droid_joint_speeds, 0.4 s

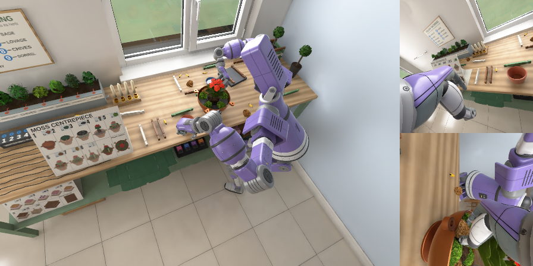R joints -39 115 60 104 151 -83 -161, 394 -182 931, 12 70 -71, -99 17 0, 13, tips 15 27 124, 15 67 125, 6 45 63, -10 43 55. L joints 53 105 11 112 106 -78 17, 421 371 1133, 0 1 -100, -99 15 0, 33, tips 15 -14 124, 15 -80 125, 7 -44 74, -10 -40 66. Torso joints 348. Base. Camera 256 849 1947, 11 -53 -84, -93 -35 9

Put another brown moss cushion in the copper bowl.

[0.00, 0.00, 0.00, 0.00, 0.00, 0.00, 0.00, 0.85, -0.003, -0.021, 0.004, -0.003, 0.022, 0.004, 0.000, 0.000, 0.000, 0.000, 0.000, 0.000, 0.00, 0.00, 0.00, 0.00, 0.00, 0.00, 0.00, 0.66, 0.000, 0.000, 0.000, 0.000, 0.000, 0.000, 0.000, 0.000, 0.000, 0.000, 0.000, 0.000, 0.000, 0.000, 0.000, 0.000]
